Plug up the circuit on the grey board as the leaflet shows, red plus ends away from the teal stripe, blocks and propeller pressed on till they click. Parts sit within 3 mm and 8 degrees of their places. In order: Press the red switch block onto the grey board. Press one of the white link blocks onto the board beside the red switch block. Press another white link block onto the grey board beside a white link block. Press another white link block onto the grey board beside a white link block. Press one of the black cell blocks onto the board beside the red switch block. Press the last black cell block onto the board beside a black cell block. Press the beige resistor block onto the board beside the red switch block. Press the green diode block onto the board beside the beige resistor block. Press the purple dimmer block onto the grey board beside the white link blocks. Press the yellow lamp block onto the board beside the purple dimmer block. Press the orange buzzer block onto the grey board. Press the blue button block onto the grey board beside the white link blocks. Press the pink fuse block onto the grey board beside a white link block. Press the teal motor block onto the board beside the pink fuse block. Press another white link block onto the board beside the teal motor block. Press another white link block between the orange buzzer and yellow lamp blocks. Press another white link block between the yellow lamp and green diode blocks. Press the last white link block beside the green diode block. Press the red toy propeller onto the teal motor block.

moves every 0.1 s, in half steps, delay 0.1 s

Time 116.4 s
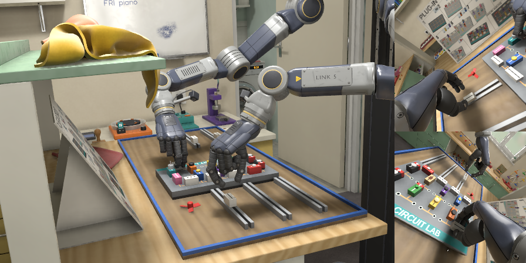C514 R481590529500600500531500405013t515532623i523560625m506560625r489543556l478542551e528530600 L512582471501600500595499531026t514474624i524433625m506432625r490460566l479461559e610531448

R501512502
R501516502502500501500
R501520502
R501522502
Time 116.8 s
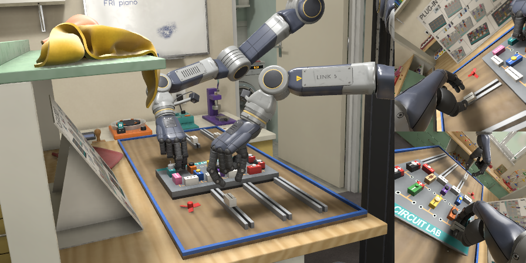C514 R481591529500600500531500405013t515532623i523559625m506560624r489543556l478542551e529530599 L513582471500600500595500531026t514474624i524433625m506432625r490460566l479461559e610531448

R501522504t501519494i499491497m500492497
R501522504
hold
hold
R501508504t501510498i499495499m500496499 L500514500
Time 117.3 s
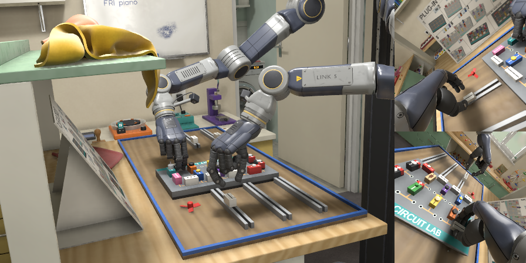C514 R480592529500600500531500405013t515531624i523559625m506559624r489543556l478542551e528530598 L512582471500600500595499531026t514474624i524433625m506432625r490460566l479461559e610531448

R503498505t500501500i499500500m500500501 L500530500
R501496504t500499500i500501500m500501500 L499540502
R500492506t500498499i500502499m500503499 L501540502t501497500i500503500m500504500
R502478509t500497499i500503499m500503499 L503530503t501496500i500504500m500505500
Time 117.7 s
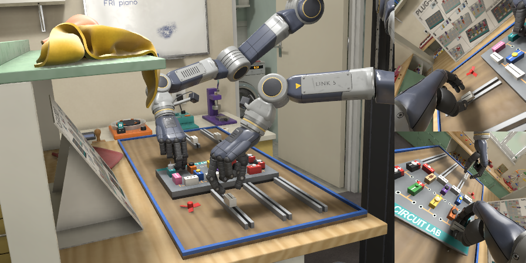C514 R480591529501600501531501405016t515530624i523561625m506561625r489543556l478542551e529530599 L512588471501600500595499531026t514474624i524433625m506432625r490460566l479461559e611534450

R506468514500504500500t500497500i500502500 L503520503i500504500m500505500
R514464537500516500500t500499500m500501500 L503512503t500497500i500504500m500505500
R522466560500530500500t500499501i500503501m500503501r500500503l500498504 L502508501t500497500i500504500m500505500
R531478588500544500500i500503500m500503501r500499504l500499503 Li500504500m500505500
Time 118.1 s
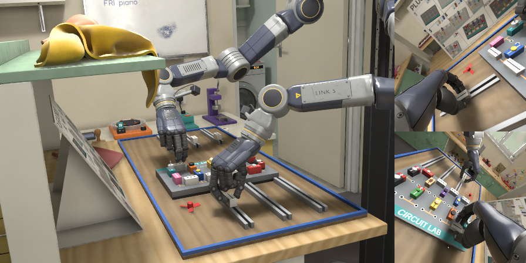C514 R482584535500600501523501403021t515527623i523564625m506564624r489543556l478542551e532535612 L512593471501600500595499531017t515470624i524438625m506438626r490460566l479461559e611536452

R540492607500554500500m500503501r500498507l501498506 Lt500498500i500501500m500502499
R546500615500560500500r500499504l501500503e604568590 Lt501490497i499504498m500505497r500500498l500499499
R546500617500560500500r500501503l500500503 Lt502482494i499507497m500508496r500500497l501500497
R544500616501560498500r500500502l500500502 L501488502t502479493i498509497m499510496
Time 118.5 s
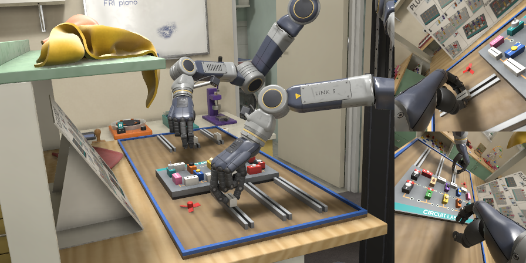C514 R490582558500600500481500402025t515527624i523567625m506567625r490541563l478540557e555551631 L512593471501600500595499531014t515469624i524439625m506440625r490460565l479461559e611536452

R544502616501560498500 L501468502i498510497m499511495r500500497l501499497
R544502616502560499500 L501450504500502500500r500500497l501500497e490476483
R544502616502560499500r500500501l501500501 L499442510500506500500l500500498e485468479
R543502618502560499500r500500501 L491456533500524500500r500500497l500500498e478470483
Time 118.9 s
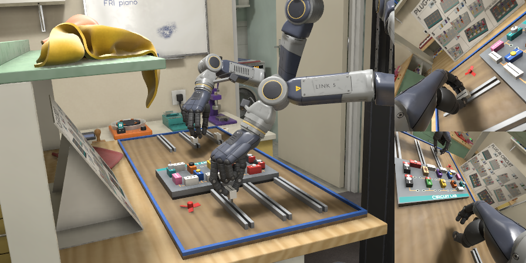C514 R499581580500600500444500417025t515527624i523567625m506567625r490541564l478540558e577560629 L512586472500600500595499530013t516468624i523440625m506440625r490460561l479460555e611533450

R543502618502560499500 L483476560500544500500e470472489
R543504614502558499500r500499501l500499501 L477492583500558500500r500499497l500499498e458470492
R541506605502552499500 L473500594500566500500e447468497
R532506580502538499500 L473502596500568500500e439470503
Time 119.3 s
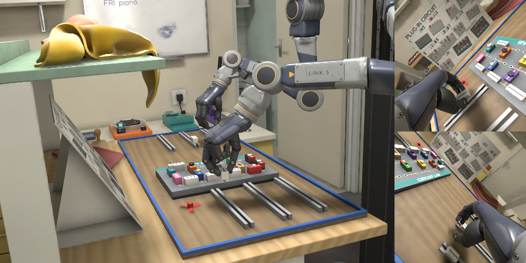C514 R509581607500600499411499455025t515527624i523567625m506567625r490540566l479539560e598563601 L508580486501600500600499495013t516468624i523440625m506440625r490460558l479460553e601525447

R520506547502522499500 L474500599502570501500r499499499l500499499e434472513
R510506522502510499500 L474500601502570501500e429478524
R504504507 L472502598501570502500e426486535
L472502598502570501500t501480493r500499499l500499499
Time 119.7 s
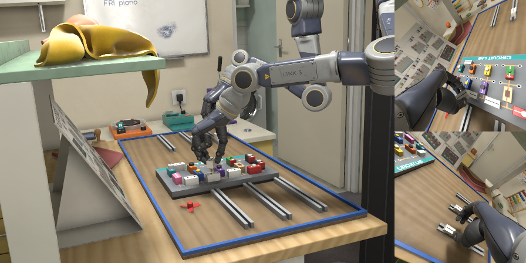C514 R512581616500600500405500470025t515527624i523567625m506567625r490540566l478539560e599563597 L502580508501600500584499445013t516468624i523440625m506440625r490459557l478459552e586521452

L473500596500570500500
L476502591500566500500
R502502501 L481502582501558502500
L487502561501542502500
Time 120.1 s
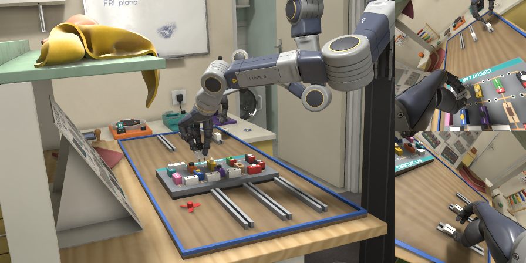C514 R512581616500600500405500469025t515527624i523567625m506567625r490540566l478539560e598563597 L497580525501600499552499414013t515468624i523440625m506440625r490458556l478458551e573521463

L492504535502526501500
L496514513500512500500e486496521
L501526502e495500509
L503528497
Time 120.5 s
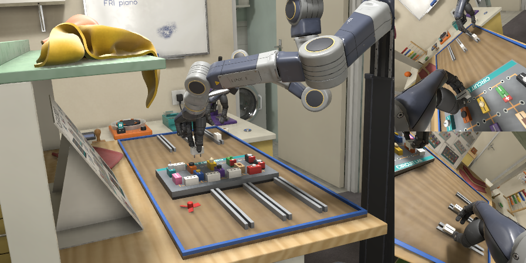C514 R512581617500600500405500469025t515527624i523567625m506567625r490540566l478539560e598563597 L494581535501600500531499405013t515468624i523440625m506440625r490458556l478458551e566521473

L502524499
L502514501
hold
hold
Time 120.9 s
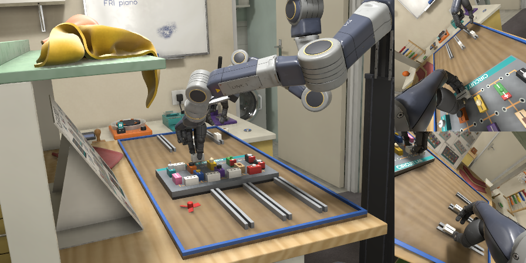C514 R512581616500600500405500469025t515527624i523567625m506567625r490540566l478539560e598563597 L494586535501600500531499405013t515468624i523440625m506440625r490458556l478458551e566522474

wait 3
L502500499
R501502498
hold
hold
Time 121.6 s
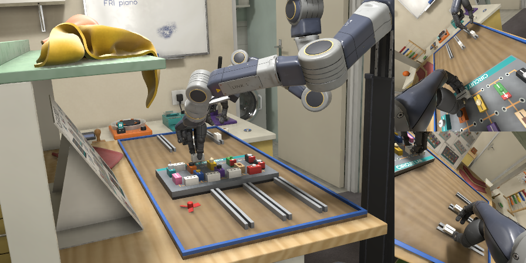C514 R512581616500600500405500469025t515527624i523567625m506567625r490540566l478539560e598563597 L494586534501600500531499405013t515468624i523440625m506440625r490458556l478458551e566522474

hold
L502504501500502500500
L502508499502506501500
L502512499502508499500
L502516499
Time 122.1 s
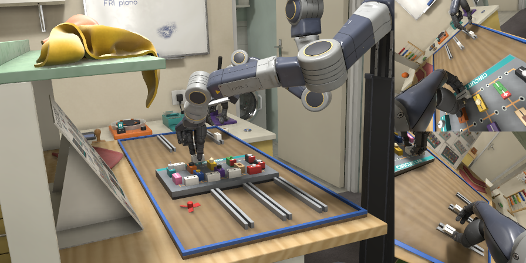C514 R512581616500600500405500469025t515527624i523567625m506567625r490540566l478539560e598563597 L494587534501600500528500404013t515468624i523440625m506440625r490458556l478458551e566523475

L502516501
L502514501
L502514501
L502514501
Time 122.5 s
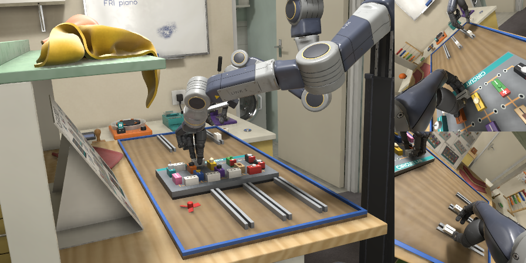C514 R512581616500600500405500469025t515527624i523567625m506567625r490540566l478539560e598563597 L494590534502600501527500404013t515468624i523440625m506440625r490458556l478458551e566524476

L502514501t500480493i499510497m500510496r500499500
L502518501
L502520501
R500502500 L502522499
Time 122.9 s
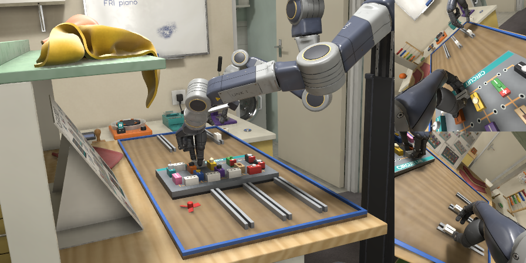C514 R512581616500600500405500469025t515527624i523567625m506567625r490540566l478539560e598563597 L494591534501600501528501404013t515468624i523440625m507441625r490457556l478458551e566525477

L502522499498500499500
L502522499t502480493
hold
hold
R502518501 L502510499t501487496i499505498m499506498
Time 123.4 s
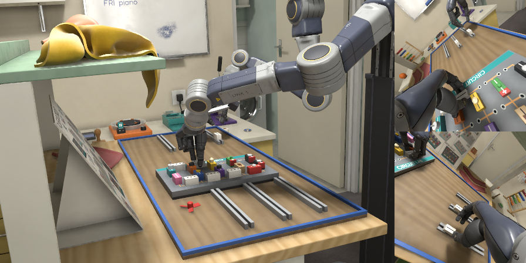C514 R512581616500600500405500469025t515527624i523567625m506567625r490540566l478539560e598563597 L494591534501600501528500404013t516468624i523441625m507441625r490457556l478458551e566525477

R502534499 L502500499t500498500i500501500m500501500
R503542497 L502498499t500501500i500499500m500499500
R504542499t500504500i500497500m500496500 L503494497t500502500i500498500m500498500
R506534500t500505500i500496500m500495500 L504480495500498500500t500503500i500496500m500496500
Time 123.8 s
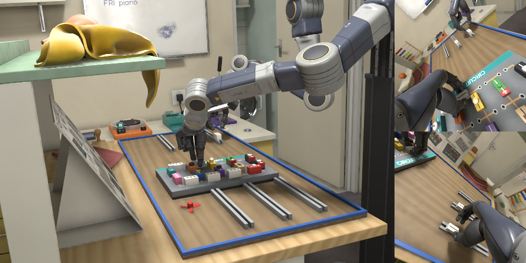C514 R512587616500600500405501469025t515527624i523567625m506567625r490540566l478539560e600562593 L494591534501600500528500404015t516470624i524440625m507440625r490457556l478458551e566525477

R504524501m500495500 L503468490500494500500t500504500i500495500m500494500r500501501l500501501
R502514499t500504500i500496500m500495500 L500464469499480502500t499502500i500495500m500494500r500500503
R502508501t500502500i500496500m500495500 L497468445500462500500m500496500r500501504l501502505e530484444
Rt500499500i500496500m500500499 L495480422500444500500m499499500r500502507l501501503e543486435
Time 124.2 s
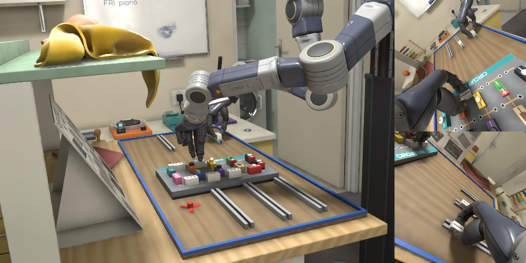C514 R513592616500600500405500469016t515531624i523563625m506562625r490540566l478539560e601561590 L494585531501600500534500406025t516473624i524434625m507434625r490458557l478459552e568523472

Rt500505499i500499500m500498499 L495494407500434500500l501501506e551492437
Rt501514496i499496498m500494497r500500498l501501498 L494500403500430500500r500501505l500501504
R504500501t502522493i499493497m499490496r500500497 L494500403499430502500r500500502l500501504
R502488501t503521492i499491496m499489495l501501497 L494500403499430502500r500500502
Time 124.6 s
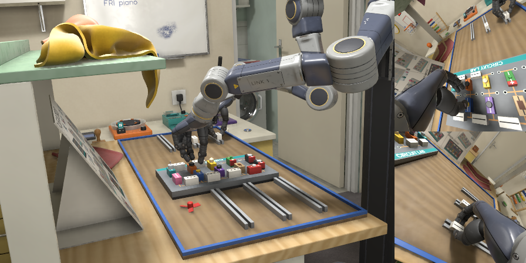C514 R513593616500600500405500469015t515532624i524561625m506561625r490540566l478539559e601561590 L492583512501600500573499432026t515473624i524432625m506433625r490460564l479461558e578521459

R502474499500498500500i499490497r500500497 L494500403500430500500e532486469
R502468494500496500500t502520493r500500497l501500498 L492502402498430499500
R501472484500490500500i498490497l500500498 L493502407498432499500
R498484454500472500500r500500497l500500498 L495510422500442500500
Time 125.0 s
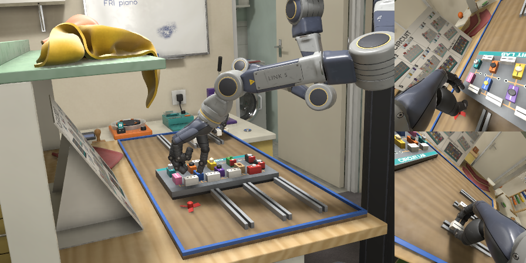C514 R513587615500600501406500467013t515533624i524561625m506561625r490540561l479540556e600562594 L490582488500600500599500484026t515473624i524432625m506433625r490460566l478461559e587520451

R500496421498454499500 L496518441500456500500
R498502398498440499500r500501497l500501498 L499522466498474499500
R497504387500432500500 L499516487498490499500
R496502382499430502500 L502510499
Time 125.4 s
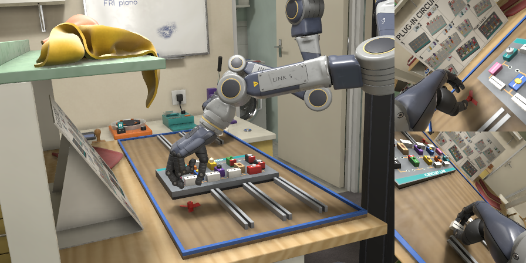C514 R512586600501600500420501440013t515533624i523561625m506561625r490540559l479540554e599563600 L489585477500600500599500511026t515473624i524432625m506433625r490460566l478461559e588522452

R498502381498430501500r500501498l500501498e431500613
R498502381498430499500e397486621 L501502502e494492498
R498504383498430499500
R497502379498430499500m500489496r500501499
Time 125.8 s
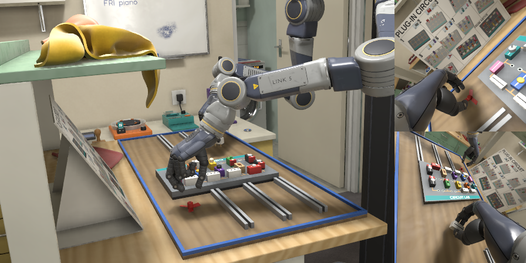C514 R511586571500600501468501405013t515533624i523561625m506561625r490542556l478542551e578561627 L489586477500600499599500512026t515473624i524432625m506433625r490460566l478461559e588522452

R496500381498432499500
R496500389496436501500
R498500404496444501500
R498498433496462501500
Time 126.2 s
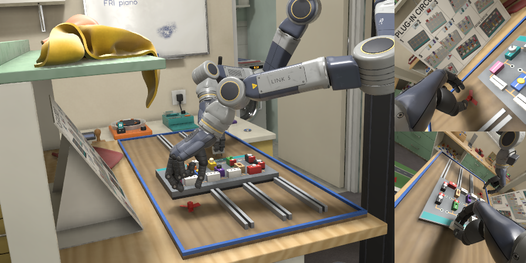C514 R510586549501600502512502401013t515533624i523561625m507561625r490542556l478542551e555552627 L489586477500600500599500512026t515473624i524432625m506433625r490460566l478461559e588522452

R500498463496480501500
R500500485498492501500
hold
hold
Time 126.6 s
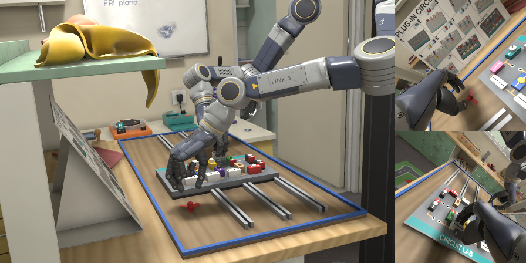C514 R509586538500600501531501405013t515533624i523561625m507561626r490542556l478542551e545547621 L489586477500600500599500512026t515473624i524432625m506433625r490460566l478461559e588522452

hold
R502500501
hold
hold
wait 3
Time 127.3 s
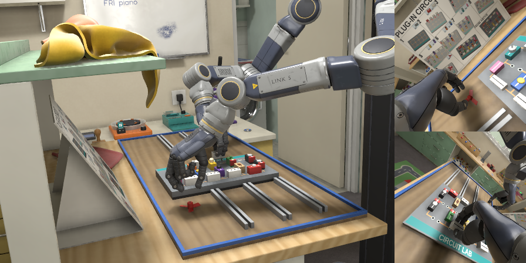C514 R509586538500600500531500405013t515533624i523561625m507561626r490542556l478542551e545547621 L489586477500600500599500512026t515473624i524432625m506433625r490460566l478461559e588522452

hold
L503500503
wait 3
R499504502498498501500
R497510503493494502500
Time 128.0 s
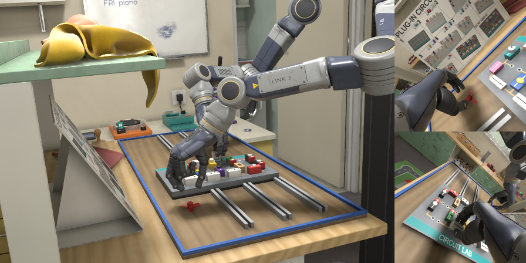C514 R509586538500600500531500405013t515533624i523561625m507561626r490542556l478542551e545547621 L489586477500600500599500512026t515473624i524432625m506433625r490460566l478461559e588522452

R497514503
R499516502498498501500
R502514501
R502514501
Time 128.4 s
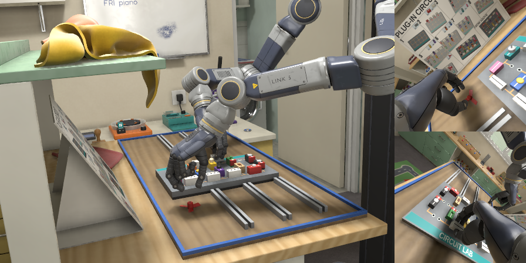C514 R508589539499600497533498406013t515533624i523561625m507561626r490542556l478542551e547548621 L489586477500600500599500512026t515473624i524432625m506433625r490460566l478461559e588522452

R502512501
R502514501
R502514501
R502516501
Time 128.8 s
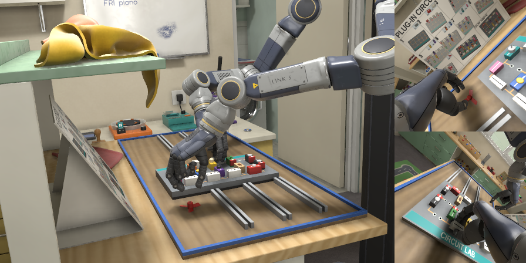C514 R509591539499600497533497406013t515533624i523561625m507560625r490542556l478542551e547549621 L489586477500600500599500512026t515473624i524432625m506433625r490460566l478461559e588522452

R502518501
R501520502
R501522502
hold
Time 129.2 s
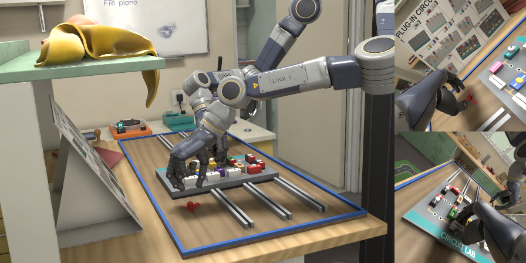C514 R509591539499600496533497406012t516533624i523561625m507560625r490542556l478542551e547549621 L490586477500600500599500511026t515473624i524432625m506433625r490460566l478461559e588522452

hold
R500498500500500500500t501511497i499496499m499495498
R502496501t500501500i500500501m500499500
R499496502500500500500t500499500i500501500m500501500
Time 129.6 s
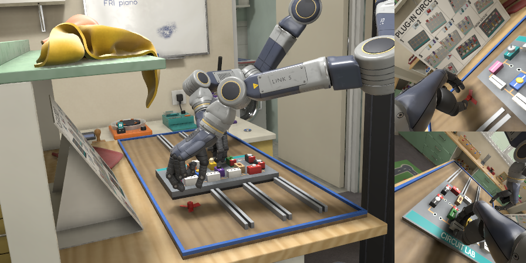C514 R509591539499600497534497406014t516532624i523561625m507561625r490542556l478542551e547549621 L489586477500600500599500512026t515473624i524432625m506433625r490460566l478461559e588522452

R501492502t500498500i500503500m500503500
R501480502t500497499i500503499m500503499
R501468502t500496500i500505500m500505500r500499502l500499501
R500464506500504500500i500503500m500504500r500497503l500500503
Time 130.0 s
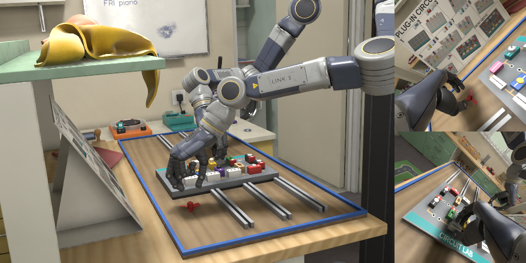C514 R508586539498600497533497406021t516529624i524565625m507565625r490542556l478541551e546548621 L489586477500600500599500512026t515473624i524432625m506433625r490460566l478461559e588522452

R498468516500510500500t499498500r500499506l501498505
R492480543500528500500r500499504l501499503
R484494572502546499500r500500503l501498504
R480500594502560499500r500500502
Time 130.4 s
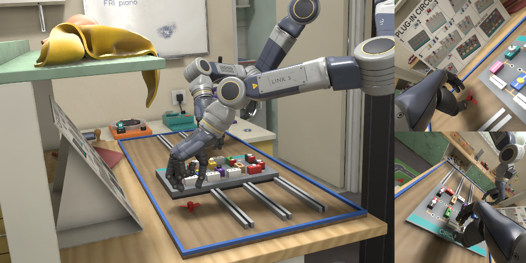C514 R507582545498600497519497402025t515527624i523567625m507567625r490540561l478540556e549549625 L489586477500600500599500511026t515473624i524432625m506433625r490460566l478461559e588522452

R477502604502568499500r500500502e585534530
R474502607501570498500r500500502l500500502e585530516
R474502607502570499500r500500502e577526499 L500502500
R474502607502570499500r500500502e568522486
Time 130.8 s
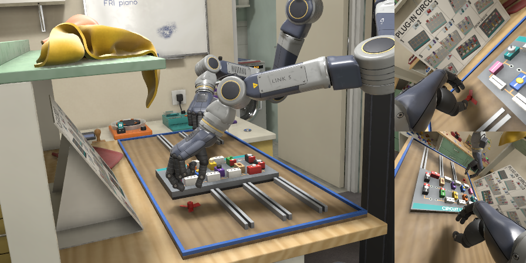C514 R501581568498600498469498405025t515527624i523567625m507567625r490540564l479539559e568557630 L489586477500600500599500512026t515473624i524432625m506433625r490460566l478461559e588522452

R474502607502570499500r500500502e557518481
R474502607502570499500
R474502607502568499500
R475502603502566499500
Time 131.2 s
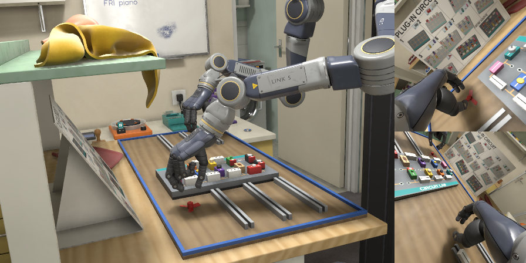C514 R496581591499600500425499434025t515527624i523567625m507567625r490540566l479539559e582562625 L489586477500600500599500512026t515473624i524432625m506433625r490460566l478461559e588522452

R476502593501560498500
R484502564500542500500
R492502537502524501500
R498502516502510501500
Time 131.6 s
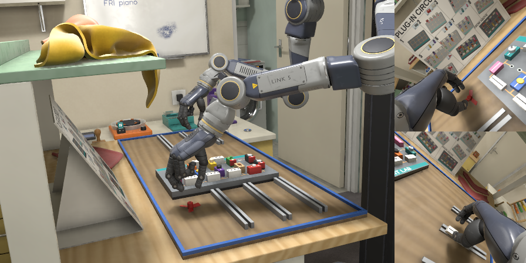C514 R491582609500600500405500468025t515527624i523567625m507567625r490540566l479539559e585563622 L489586477500600500599500512026t515473624i524432625m506433625r490460566l478461559e588522452

hold
hold
hold
R502516501
R501532502
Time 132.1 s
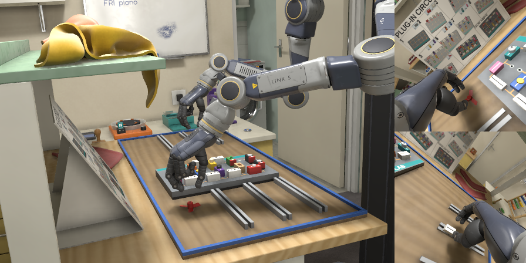C514 R491583609500600500405500469025t515527624i523567625m507567625r490540566l479539559e586563622 L489586477500600500599500512026t515473624i524432625m506433625r490460566l478461559e588522452

R501542502500502500500
R501544502t500503500i500497500m499496500
R503536503t500504500i500496500m499495500
R503524503i500496500m500495500
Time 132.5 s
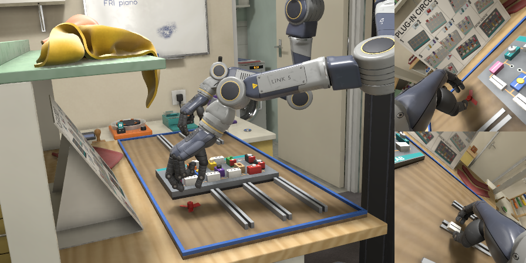C514 R491590609500600500405501470022t515528624i523565625m506565625r490540566l479539559e588563619 L489586477500600500599500512026t515473624i524432625m506433625r490460566l478461559e588522452

R502514501t500504500i500496500m500495500
R502508501i500496500m500495500
Rt500499500i500495500m500499500
R502504501t500504499i500498500m500498499
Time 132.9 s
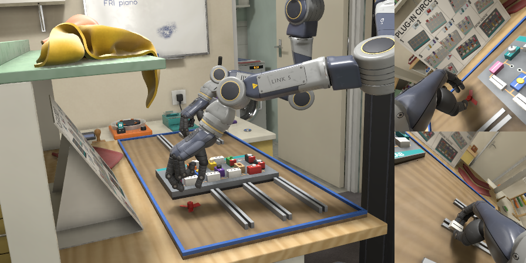C514 R491593610500600500405500470016t515530624i524561626m506561626r490540566l479539559e589563617 L489586477500600500599500512026t515473624i524432625m506433625r490460566l478461559e588522452

Rt501512496i499495498m500494497r500500498l500500498
R502500501t502520493i498492496m499490495r500500497l501500497
R502488501t502521493
R502472499i499491497m499490496r500500497l501501497
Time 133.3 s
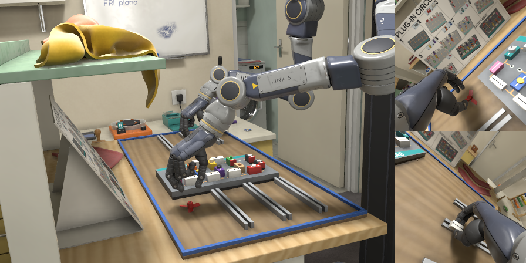C514 R491592610500600500405500470013t515532624i523561625m506560625r490540564l479539557e589563618 L489586477500600500599500512026t515473624i524432625m506433625r490460566l478461559e588522452

R505468495500496500500r500500497
R510472486500490500500i499490497r500500497l500500498
R522484460500472500500r500500497l500500498
R536496431500454500500e503500505
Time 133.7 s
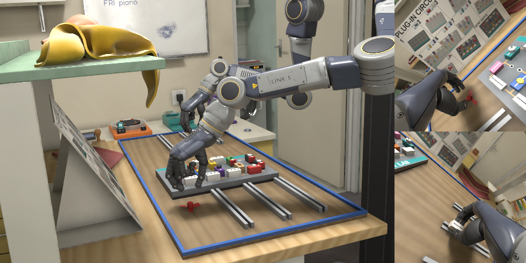C514 R492586607500600501407500464013t515533624i524561625m506560625r490540561l479540554e588563619 L489586477500600500599500512026t515473624i524432625m506433625r490460566l478461559e588522452

R546502411500440500500r500501497l500501498
R550502404500432500500
R554502399498428499500
R554502399498430499500r499501499l500501499
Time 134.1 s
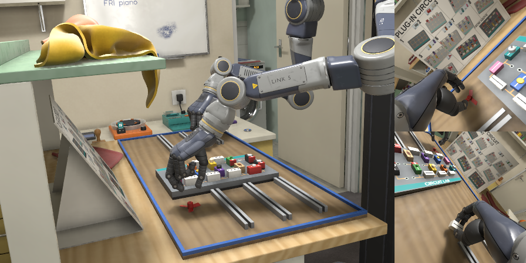C514 R502586587500600501433500426013t515533624i524561625m506560625r491541558l479540552e588563619 L489586477500600500599500512026t515473624i524432625m506433625r490460566l478461559e588522452

R554502399500430500500
R554502399501428498500
R554502399499428498500r500501499e421478536
R551502400498432499500e412474525
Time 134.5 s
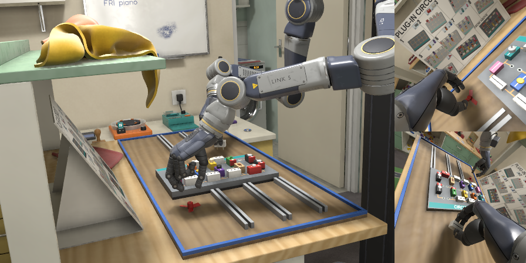C514 R514586562500600501487501401013t515533624i524561625m506560625r490542557l478541551e576560626 L489586477500600500599500512026t515473624i524432625m506433625r490460566l478461559e588522452

R549502408498438499500
R542502418498444499500
R528500444498462499500
R517500469498480499500
